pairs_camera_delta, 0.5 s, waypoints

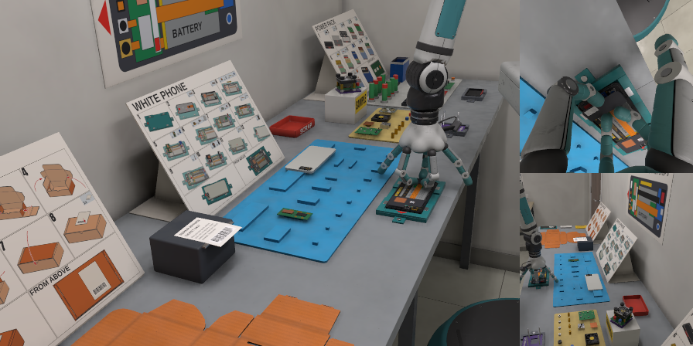R 373 22 1311, 6 92 39, -44 37 -81, 23, tips 0 -19 131, 99 -32 140, 12 16 132, -11 16 132, -101 -33 139. Base. Camera 576, -6 -92 -39

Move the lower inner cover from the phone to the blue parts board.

position x=+0 y=-15 z=-7 grip=-1 thumb thumb_x=+0 thumb_y=+1 thumb_z=-1 index index_x=+1 index_y=-1 index_z=-1 middle middle_x=-1 middle_y=-1 middle_z=-1 ring ring_x=+0 ring_y=+0 ring_z=-1 little little_x=-1 little_y=+0 little_z=+0 | base forward=+0 left=+0 turn_left=+0.0
